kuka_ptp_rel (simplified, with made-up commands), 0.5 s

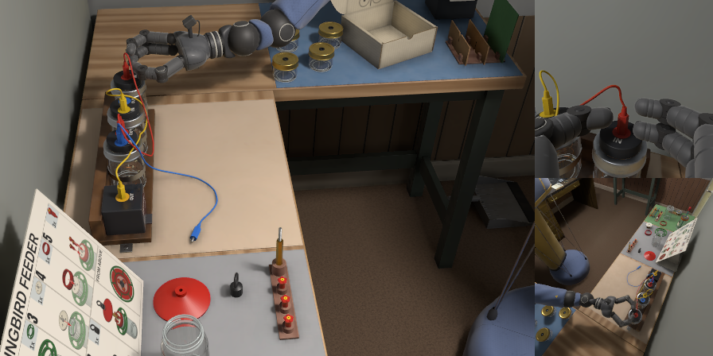R joints 42 66 -76 78 35 -12 166, 959 -699 173, 99 -10 -3, -9 -99 4, 23, tips 0 -24 159, 15 22 160, -15 22 160. Torso joints 838. Camera 1262 559 953, -34 -67 -66, -89 45 1

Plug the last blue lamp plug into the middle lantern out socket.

PTP_REL {A1 4.38, A2 7.00, A3 -5.04, A4 11.40, A5 -7.11, A6 -2.66, A7 -21.47}
GRIP(24.1)
SET_thumb({thumb_x 0.0, thumb_y 1.2, thumb_z 0.9})
SET_torso({t1 1.1})
